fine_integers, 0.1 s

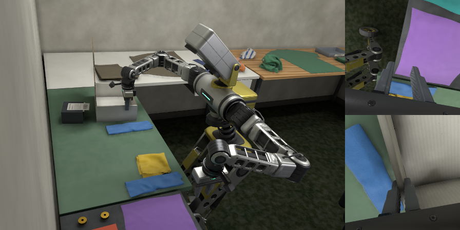R 394 -345 87, 0 0 -100, -14 -99 0, 9. L 330 423 164, 0 -17 -99, 100 -1 0, 31. Base. Camera 790 1038 895, -38 -78 -50, -92 38 11
39439,-34485,8742,-31330,2191,44,885,32956,42311,16434,21372,21264,-1862,3060,0,0,0

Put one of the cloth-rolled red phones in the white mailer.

38882,-35556,8742,-31320,2330,44,655,32947,42303,16445,21373,21265,-1859,3059,-1,0,3
